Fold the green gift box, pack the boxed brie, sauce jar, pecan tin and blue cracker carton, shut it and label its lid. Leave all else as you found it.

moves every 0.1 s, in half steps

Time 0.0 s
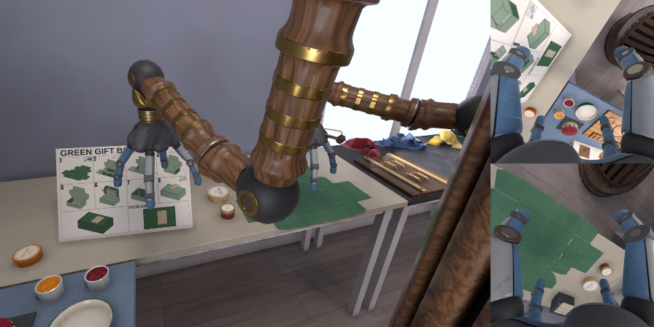C526 R555607464500600500401500489195t500390679i609500679m500609679r391500679e647542414 L443598419500600500599500511195t500610679i610500679m500390679r390500679e513562350

R503498499 L503498499
hold
R502498497
L502498497e504500509
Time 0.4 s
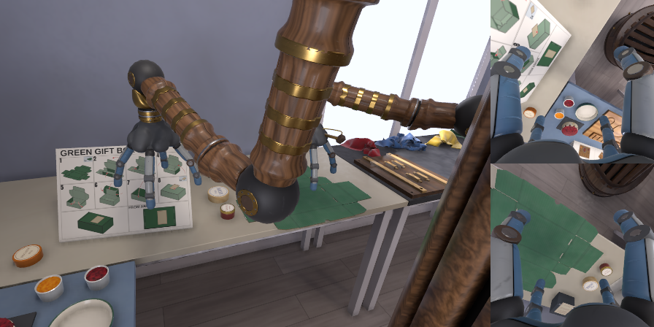C526 R555607464500600500401500489195t500390679i609500679m500609679r391500679e647542414 L443598419500600500599500511195t500610679i610500679m500390679r390500679e513562350

Le507500511
hold
hold
Le506498513
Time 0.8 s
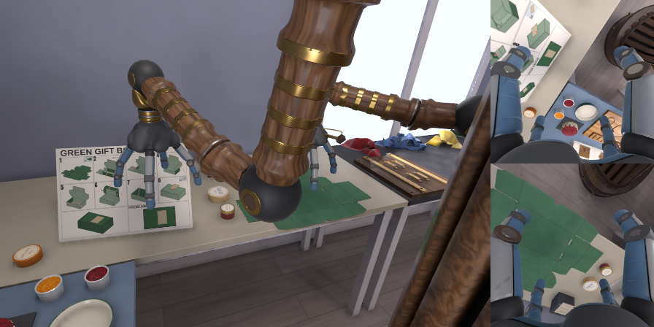C526 R556607464500600500401500489195t500390679i609500679m500609679r391500679e647542414 L443598419500600500599500511195t500610679i610500679m500390679r390500679e514562351

hold
hold
Le506498513
hold
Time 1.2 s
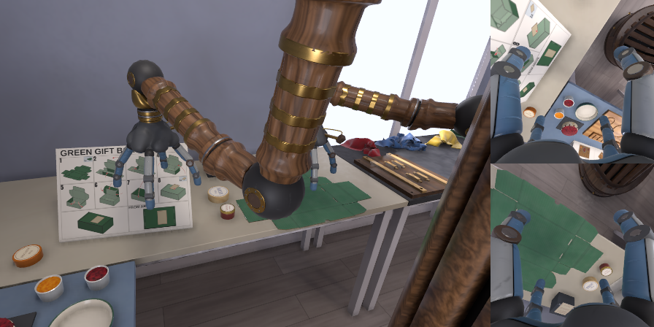C526 R555607464500600500401500489195t500390679i609500679m500609679r391500679e647542414 L443598419500600500599500511195t500610679i610500679m500390679r390500679e516562353

Le506498513
hold
Le508498514
hold
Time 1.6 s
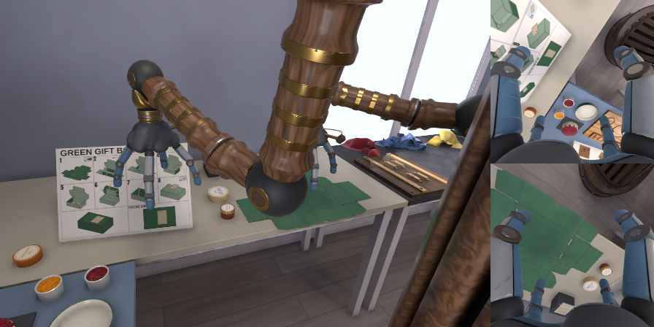C526 R555607464500600500401500489195t500390679i609500679m500609679r391500679e647542414 L443598419500600500599500511195t500610679i610500679m500390679r390500679e517561355

Le508498514
hold
Le509498517
hold
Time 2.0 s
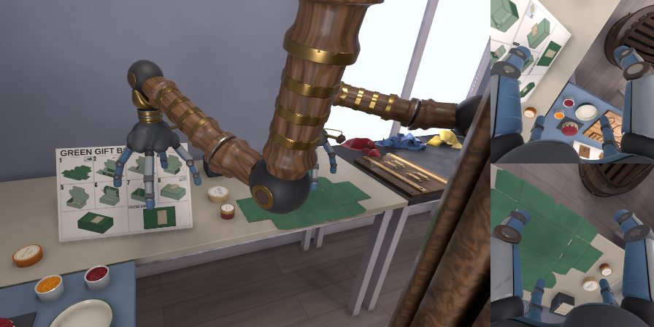C526 R555607464500600500401500489195t500390679i609500679m500609679r391500679e647542414 L443598419500600500599500511195t500610679i610500679m500390679r390500679e519561357

Le512496519
hold
Le513496522
Le516496524
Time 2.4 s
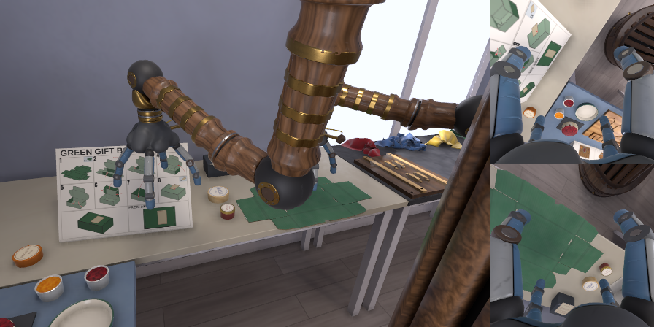C526 R555607464500600500401500489195t500390679i609500679m500609679r391500679e647542414 L443598419500600500599500511195t500610679i610500679m500390679r390500679e521561359

Le516494524
Le515494525
Le517494526
Le517494526
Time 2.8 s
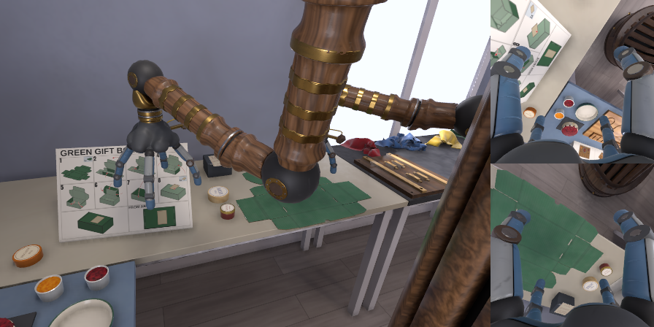C526 R555607464500600500401500489195t500390679i609500679m500609679r391500679e647542414 L443598419500600500599500511195t500610679i610500679m500390679r390500679e525560363

Le517492529
Le520490533
Le521488534
Le520488536
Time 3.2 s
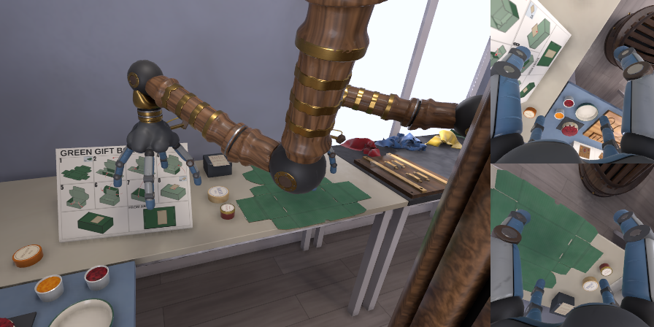C526 R555607464500600500401500489195t500390679i609500679m500609679r391500679e647542414 L443598419500600500599500511195t500610679i610500679m500390679r390500679e529558369

Le522488537
Le521486538
Le521482538
Le522482541
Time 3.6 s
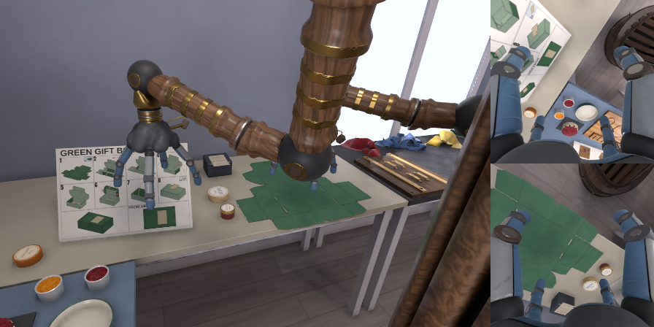C526 R556607464500600500401500489195t500390679i609500679m500609679r391500679e647542414 L443598419500600500599499511195t500610679i610500679m500390679r390500679e534555377

Le522480541
Le522478541
Le519476542
Le519476542
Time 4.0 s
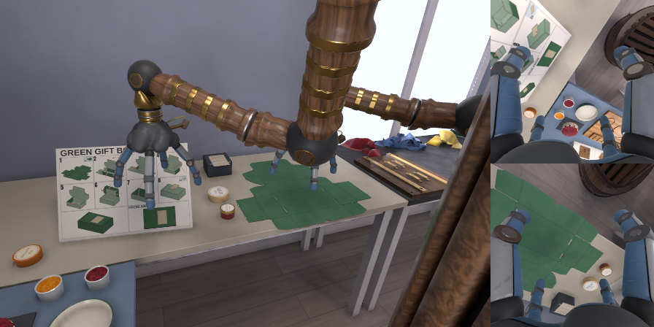C526 R556607464500600500401500489195t500390679i609500679m500609679r391500679e647542414 L443598419501600500599499511195t500610679i610500679m500390679r390500679e538551385

Le518476544
Le518474544
Le516472543
Le516468543
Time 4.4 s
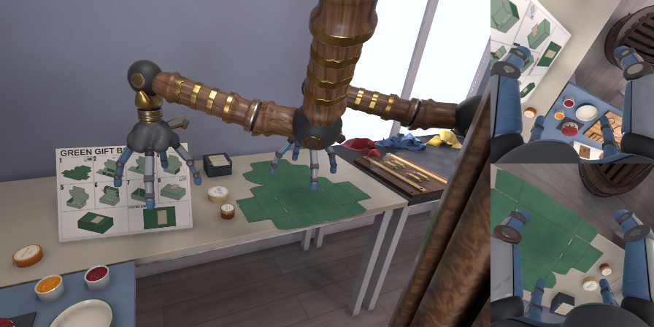C526 R555607464500600500401500489195t500390679i609500679m500609679r391500679e647542414 L443598419501600500599499511195t500610679i610500679m500390679r390500679e542545394

Le514468543
Le512468542
Le512466542
Le509462543
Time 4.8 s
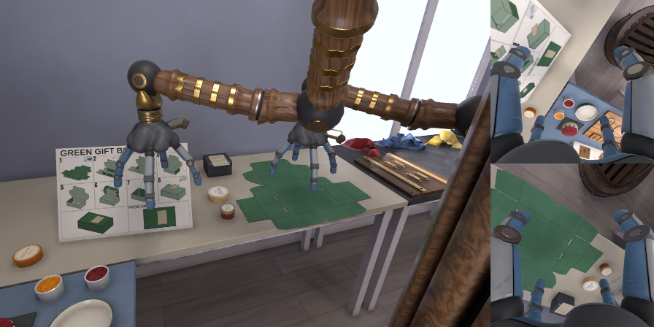C526 R555607464500600500401500489195t500390679i609500679m500609679r391500679e647542414 L443598419500600500599500511195t500610679i610500679m500390679r390500679e545538404

Le507462542
Le507462542
Le506460541
Le504458540
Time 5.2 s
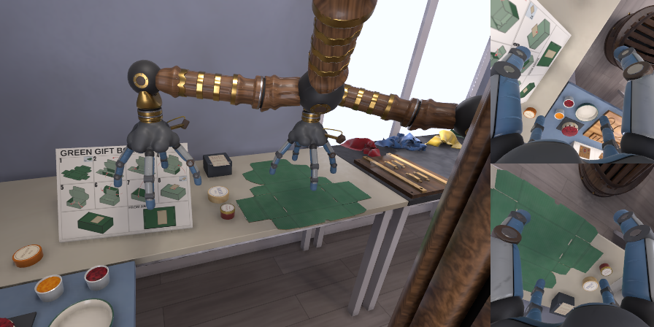C526 R556607464500600500401500489195t500390679i609500679m500609679r391500679e647542414 L443598419500600500599500511195t500610679i610500679m500390679r390500679e546529413

Le502458539
Le501458538
Le499456537
Le497454536
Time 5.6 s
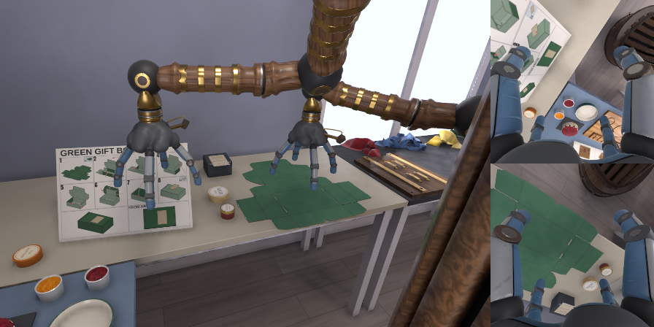C526 R556607464500600500401500489195t500390679i609500679m500609679r391500679e647542414 L443598419500600500599500511195t500610679i610500679m500390679r390500679e546520421

L504498498e495454535
Li499500500m500501500r501500500e494454534
R516492496501500503500t500506500i494500500m500494500r506500500 L502482497t500494500i494500500m500506500r506500500e495460527
R538480495500500507500t500512500i489500500m500489500r511500500 L503458499t500488500i488500500m500512500r512500500e500468519
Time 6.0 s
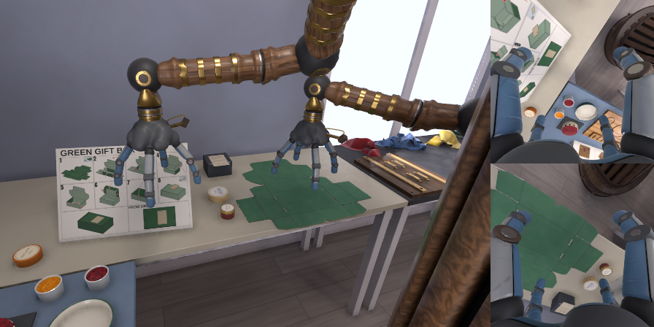C526 R558606464499600500401499489192t500394679i606500679m500606679r394500679e648543413 L443596419500600500599500511192t500606679i606500679m500394679r394500679e545510428

R563468492498500511500t500511500i489500500m500489500r511500500 L504432498t500489500i489500500m500512500r511500500e504472516
R581460490497500512500t500509500i489500500m500489500r511500500 L505414499t500491500i489500500m500511500r511500500e503468518
R590458491499500513500t500506500i489500500m500489500r511500500 L504406498t500494500i489500500m500511500r511500500e500464519
R591458489499500513500t500505500i489500500m500489500r511500500 L501406498t500495500i489500500m500511500r511500500e498462520
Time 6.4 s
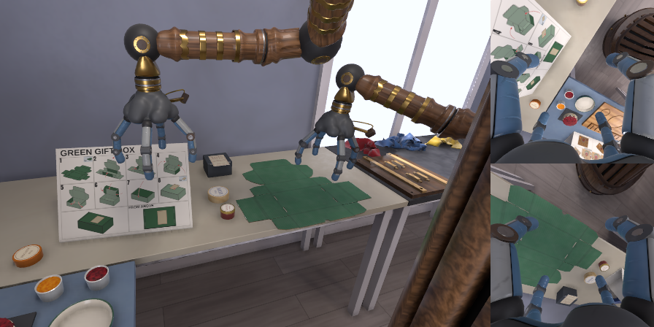C526 R575597462488599500401488489165t500406679i591500679m500591679r409500679e662549401 L443576419500600500599500511165t500594679i591500679m500410679r409500679e546503432

R591458489497500512500t500505500i489500500m500489500r511500500 L499418497t500494500i489500500m500511500r511500500e496466519
R589458488495500511500t500507500i489500500m500489500r511500500 L499432497t500493500i489500500m500511500r511500500e496472514
R588458490494500513500t500508500i489500500m500489500r511500500 L498456499t500492500i489500500m500511500r511500500e497480510
R590458491497500512500t500508500i489500500m500489500r511500500 Lt500492500i489500500m500511500r511500500
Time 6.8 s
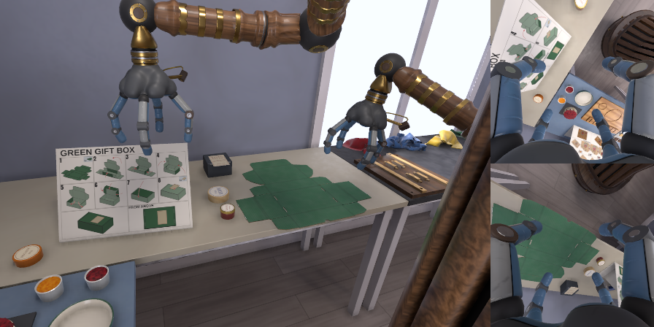C526 R594588460477597498403477489143t500415679i578500679m500578679r422500679e672554386 L443564419500600500599500511143t500585679i577500679m500423679r423500679e545496435

R591458489497500512500t500508500i489500500m500489500r511500500 L501498498t500491500i488500500m500512500r512500500
R589458488497498512500t500509500i489500500m500489500r511500500 Lt500491500i488500500m500512500r512500500
R589456488497498512500t500509500i488500500m500488500r512500500e551492482 Lt500491500i488500500m500512500r512500500
R591456489494500513500t500509500i495500500m500495500r505500500e589472496 Lt500491500i488500500m500512500r512500500
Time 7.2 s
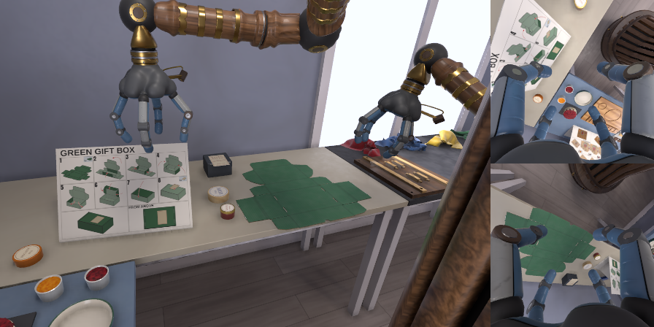C526 R613578458466594498406466489119t500426679i565500679m500565679r435500679e678556376 L443564419500600500599500511117t500574679i563500679m500437679r437500679e545496436

R592458490494500513500t500509500i495500500m500495500r505500500e615456499 Lt500490500i488500500m500512500r512500500
R592458490496498514500t500511500i496500500m500496500r504500500e624444496 Lt500488500i488500500m500512500r512500500
R591458489496498514500t500501499i497500499m500497499r503500499e626436492 Lt500488500i487500500m500513500r513500500
R589456488496500514500t500509498i483500496m500483496r517500496e625426487 Lt500488500i487500500m500513500r513500500
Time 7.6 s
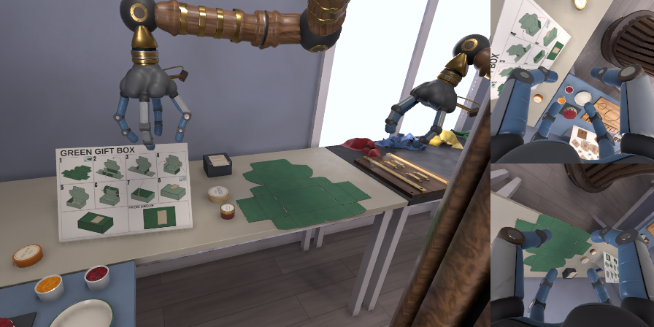C526 R633569456457590496410457490106t500434679i560500679m500560679r440500679e704545373 L443564419500600500599500511088t500559679i549500679m500451679r451500679e545496436

R579460489496500514500t500503500i499500500m500499500r501500500e612424486 Lt500487500i487500500m500513500r513500500
R565466493497500512500t500504501e585434486 Lt500487500i487500500m500513500r513500500
R543478495498500508500t500501501e546462493 Lt500487500i487500500m500513500r513500500
Lt500487499i487500499m500513499r513500499
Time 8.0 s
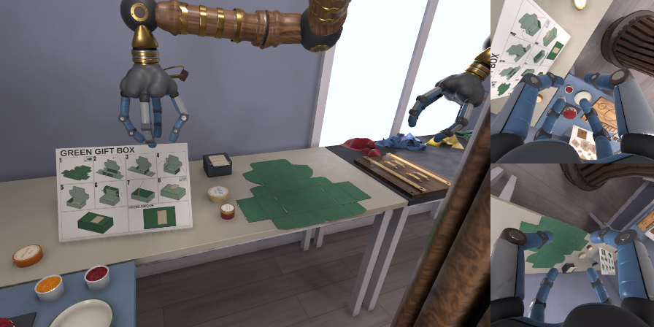C526 R645563455450587495414450491100t500439679i559500679m500559679r441500679e722532369 L444564419500600500599500511057t500543679i534500680m500467680r466500680e545496436

Lt500487499i486500499m500514499r514500499
Lt500487500i494500500m500506500r506500500
Lt500489500i495500500m500505500r505500500
Lt500488500i496500500m500504500r504500500
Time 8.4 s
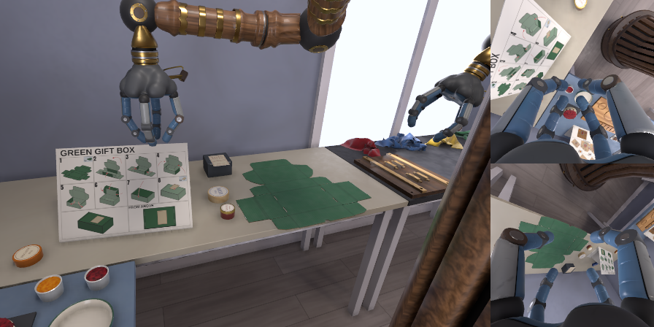C526 R645563455450587495414450491100t500440679i560500679m500560679r440500679e722532369 L443564419500600500599500511032t500527679i524500679m500476679r476500679e545496436

Lt500497498i491500497m500509497r509500497
R499496495 L499498495t500488493i477500488m500523488r523500488
R499496495 L497498493t500499500i499500499m500501499r501500499
Lt500492497i492500495m500508495r508500495
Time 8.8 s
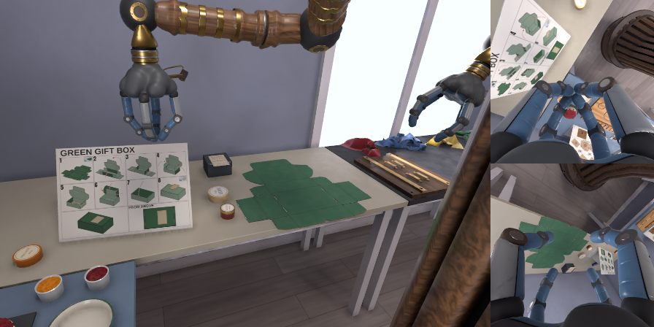C526 R645562455450587495414450491100t500440679i560500679m500560679r440500679e722532368 L443564419500600500599500511013t500519676i513501675m500487675r487501675e545496436

Lt500487494i484499489m500516489r516499489
Lt500502503i507500504m500493504r493500504
Lt500502502i500499501m500500501r500499501 B501499501
Lt500507504i509499505m500492505r491499505 B504493504
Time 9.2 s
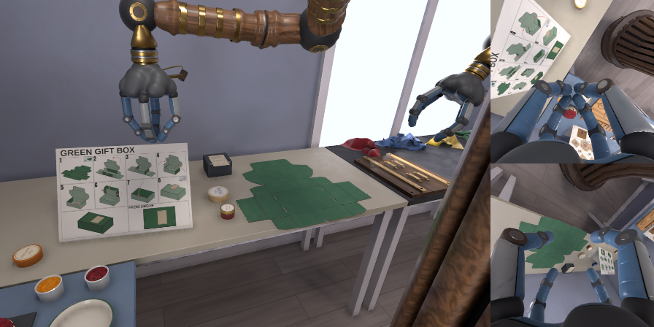C526 R645562455451587494414450490100t500440679i560500679m500560679r440500679e723532369 L443564419500600500599500511012t500518677i513500675m500486676r487500675e545496436

Lt500503502i507499503m500493503r493499503 B509483511
Lm500493503 B516472518
Li504500502r496500502 B522463523
B527456528
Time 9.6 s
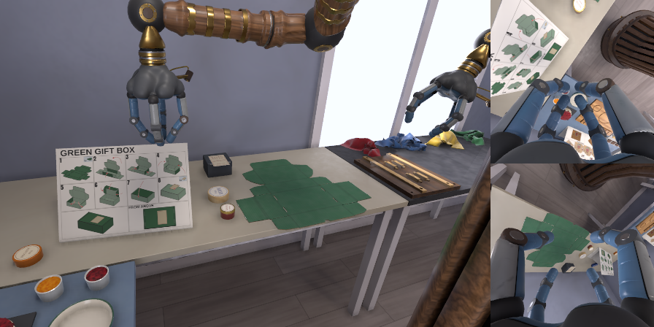C526 R649562468451587492414450485100t500440679i560500679m500560679r440500679e730532384 L450564419500600500599500517021t500521679i520500679m500480679r480500679e550496441

B530450532
B532448534
B532448534
B531450532
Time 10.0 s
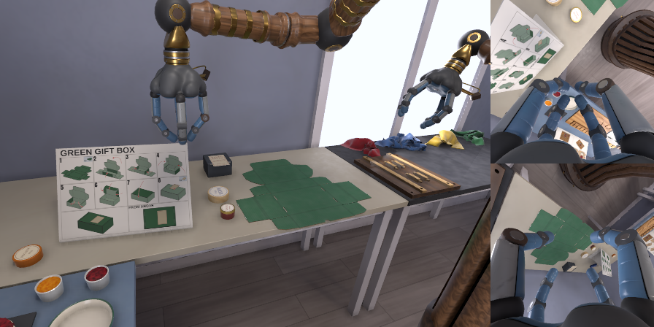C526 R655563491452587486417450477100t500440679i560500679m500560679r440500679e744532414 L462564422500600500596500527022t500521679i521500679m500480679r479500679e559496453

B527455530
B523462525
B518470519
B512480513
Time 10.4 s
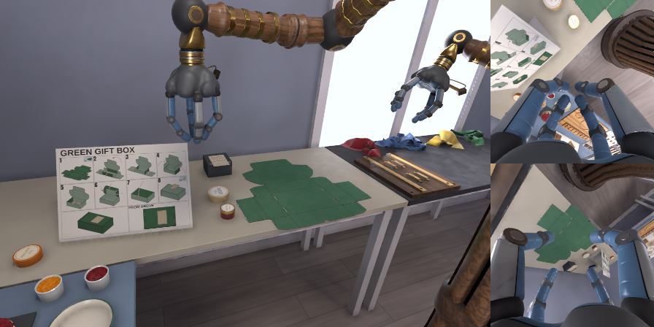C526 R657563507453587483418450471100t500440679i560500679m500560679r440500679e752532439 L470564424500600500594500534022t500521679i521500679m500480679r479500679e564496463

B505491506
hold
hold
hold
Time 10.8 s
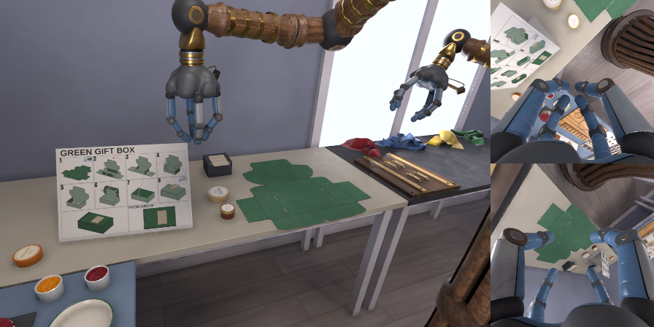C526 R656562506453587483419450470100t500440679i560500679m500560679r440500679e753532442 L470564422500600500594500535022t500521679i521500679m500480679r479500679e564497464

hold
hold
hold
hold
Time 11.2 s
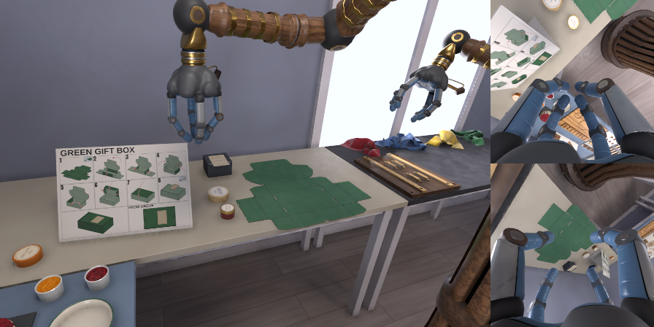C526 R657563508453587483419450470100t500440679i560500679m500560679r440500679e753532442 L470564424500600500594500534022t500521679i521500679m500480679r479500679e565496464

hold
hold
hold
L497500500
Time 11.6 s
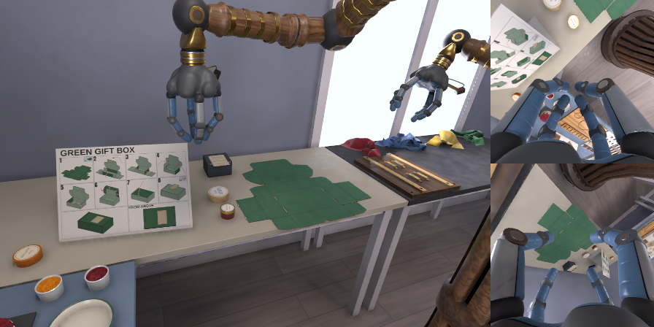C526 R657562507453587483419450470100t500440679i560500679m500560679r440500679e753532442 L470564423500600500594500535022t500521679i521500679m500480679r479500679e565496464

L496498507501500501500
L490496513501502504500e506506497
L486496517501502507500e509512494
L483496523504502507500e509512494
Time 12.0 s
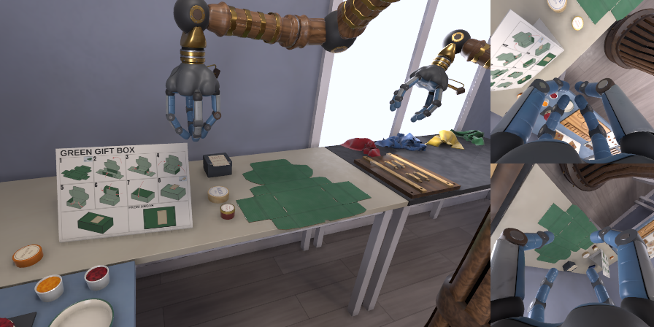C526 R657563507453587483419450470100t500440679i560500679m500560679r440500679e753532442 L468563427497600501594503534022t500521679i521500679m500480679r479500679e566498464

L479494530506502508500e508514494
L476492538504502510500e513516493
L474492548506504511500e514518492
L474490554507504513500e516520490
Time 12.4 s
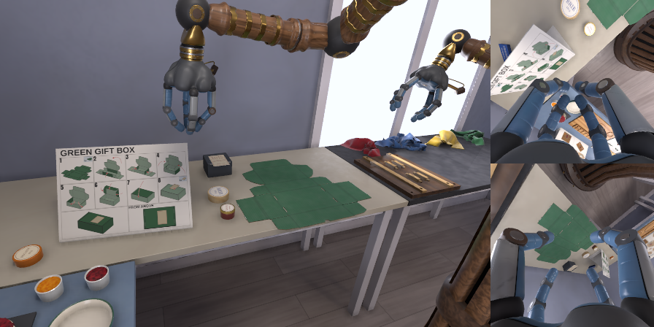C526 R657562507453587483419450470100t500440679i560500679m500560679r440500679e753532442 L462561437489599505594509532022t500521679i521500679m500480679r479500679e568501462

L476488561508504514500e517524489
L479486572511506514500e520526486
L481484581511508514500e521528484
L486484590514508514500e521530482
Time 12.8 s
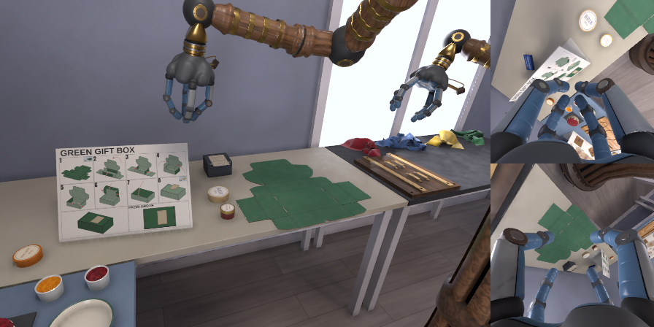C526 R657563507453587483419450470100t500440679i560500679m500560679r440500679e753532442 L457558455479597512595517528022t500521679i521500679m500480679r479500679e573506460

L495484600516510513500e523532480
L504484609516512513500e524534479
L515484617517512511500e524536476
L529486626520514509500e526538475
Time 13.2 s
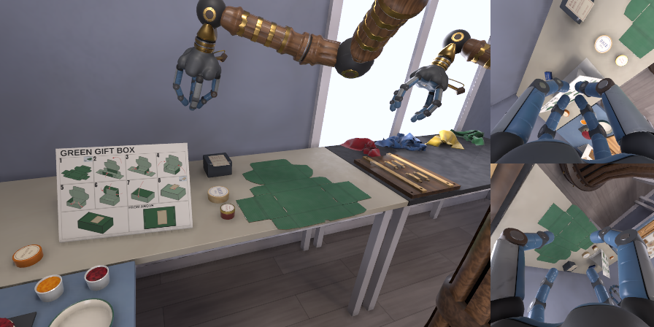C526 R657562507453587483419450470100t500440679i560500679m500560679r440500679e753532442 L459554482473593525595522522022t500521679i521500679m500480679r479500679e578514455

L545490630521516507500e527540470
L562494633521518504500e527540468
L582498636521520501500e526540463
L601506636521522499500e524542462
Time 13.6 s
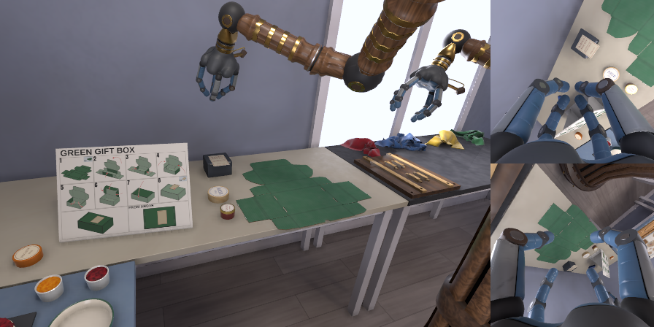C526 R657562507453587483419450470100t500440679i560500679m500560679r440500679e753532442 L475554513475588541597522512022t500521679i521500679m500480679r479500679e584522448

L624514633521524493500e524544459
L647522625520524489500e521544456
L667528616517528486500e519542453
L677530604514534486500e510540456
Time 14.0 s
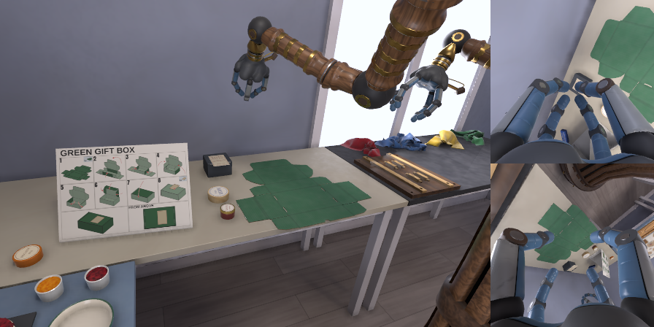C526 R657562507453587483419450470100t500440679i560500679m500560679r440500679e753532442 L510559542492584554599513495022t500521679i521500679m500479679r479500679e589532439

L668522587514540489500e499534462
L643504570517548494500e485524476
L607480557520556503500e472514489
L576464548524560510500e460508500
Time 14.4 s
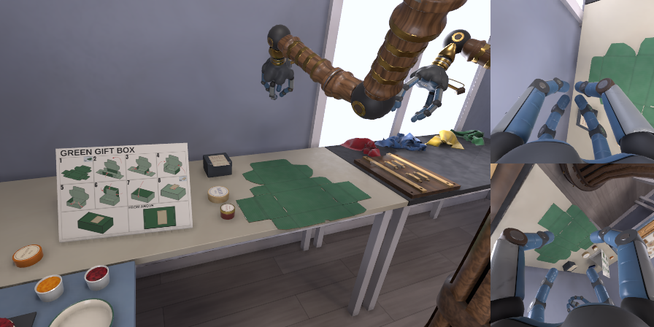C526 R657563507453587483419450470100t500440679i560500679m500560679r440500679e753532442 L540558558513577562590516460022t500521679i521500679m500479679r479500679e587537433

L561456541528562514500e456502504
L554458534530560516500e453502504
L547464527530556516500e450504501
L535478518527548513500e449504500
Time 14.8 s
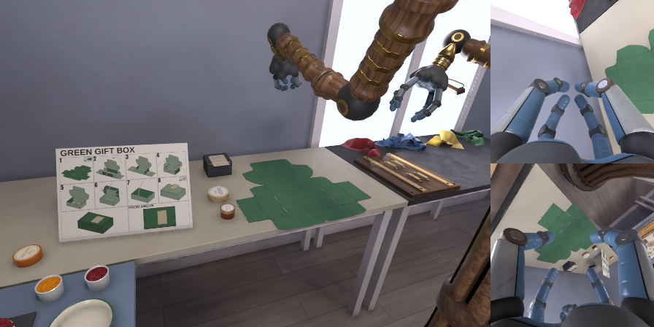C526 R657563507453587483419450470100t500440679i560500679m500560679r440500679e753532442 L552550566532568566563537432022t500521679i521500679m500479679r479500679e577538433

L523490514525540509500e448506496
L511502509524534507500e449506491
L504510504523530506500e449506489
L503512500521528504500e451506487
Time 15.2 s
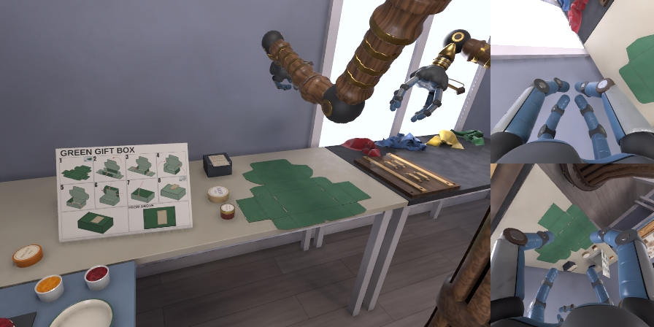C526 R657562507453587483419450470100t500440679i560500679m500560679r440500679e753532442 L556551569545559567542552426022t500521679i521500679m500479679r479500679e567540430

L500518494521524504500e452508483
L500522492521522501500e453508482
L499526487520522500500e456508481
L497530483520520500500e458508480
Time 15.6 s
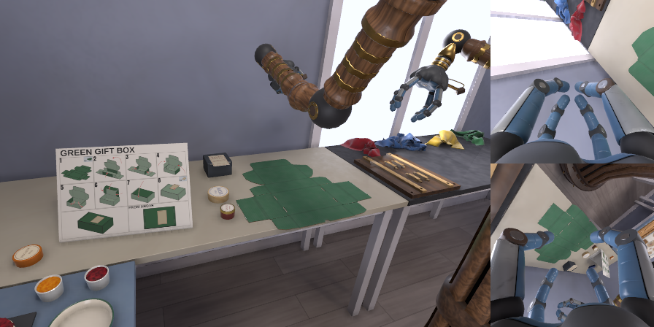C526 R657563507453587483419450470100t500440679i560500679m500560679r440500679e753532442 L558557567555551566528563428022t500521679i521500679m500479679r479500679e557543426

L496532482518518499500e459506479
L494532480518516499500e460506480
L496530479517516500500e462504482
L499518482518516504500e462498487
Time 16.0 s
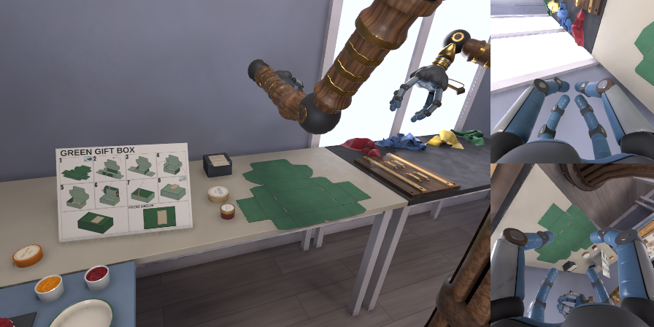C526 R657562507453587483419450470100t500440679i560500679m500560679r440500679e753532442 L558564563563542565519572434022t500521679i521500679m500479679r479500679e549545420

L503494492521520513500e460488500
L508468500524526521500e456476515
L513450504525530531500e453466530
L513444507525532537500e452460534
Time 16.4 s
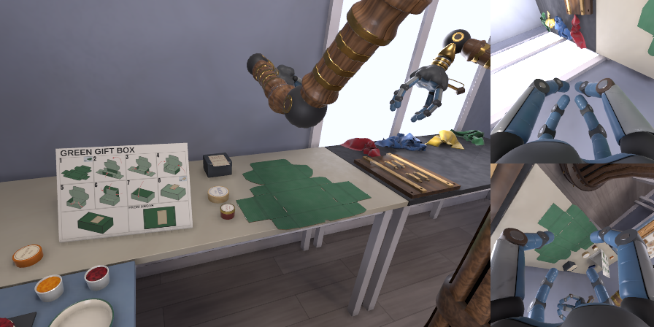C526 R657562507453587483419450470100t500440679i560500679m500560679r440500679e753532442 L561557564568544559491585448022t500521679i521500679m500479679r479500679e540541421

L511448503521534538500e450456535
L507456496520534537500e450456532
L501464490520532537500e452456525
L496472487517532537500e452456523
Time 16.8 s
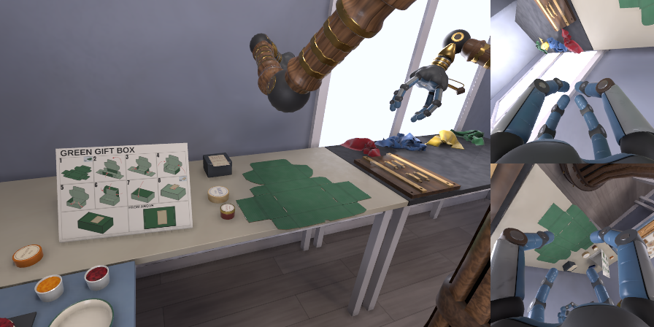C526 R657562507453587483419450470100t500440679i560500679m500560679r440500679e753532442 L562548563567555550455583468022t500521679i521500679m500479679r479500679e529533426

L493480484515532535500e453456521
L489488483511530534500e456456518
L485494479510530533500e456456515
L479500476508530531500e458458511
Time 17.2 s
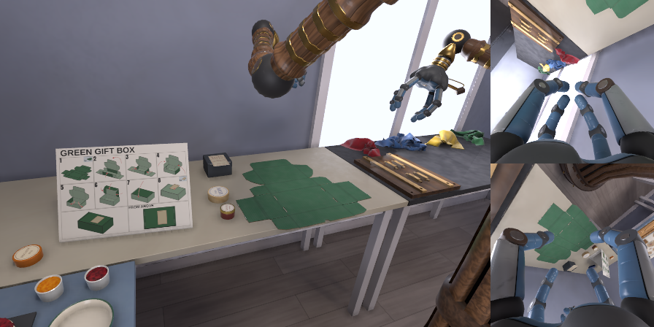C526 R657563507453587483419450470100t500440679i560500679m500560679r440500679e753532442 L559547559561568541429570489022t500521679i521500679m500479679r479500679e519525429

L473506473507528530500e459458510
L472508472506526528500e462460507
L470510470503526528500e463460506
L466514469501526527500e465460507
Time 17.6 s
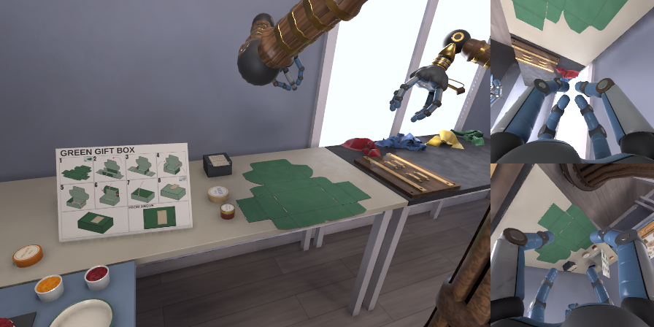C526 R657563507453587483419450470100t500440679i560500679m500560679r440500679e753532442 L553550553552579532415552508022t500521679i521500679m500479679r479500679e510517428

L463514469501524524500e467464504
L462516467500522523500e470466501
L462518467497520523500e472466503
L462516467497520520500e475468503
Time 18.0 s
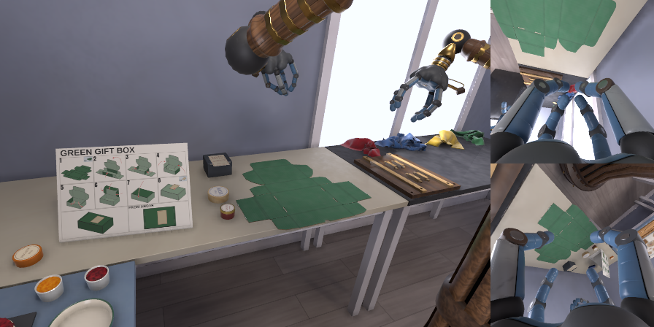C526 R657563507453587483419450470100t500440679i560500679m500560679r440500679e753532442 L544555547542588524410537522022t500521679i521500679m500479679r479500679e502510427

L463516469497518517500e476470501
L463516469496516516500e479472501
L465514470496516516500e482474501
L468512473497514514500e484476501
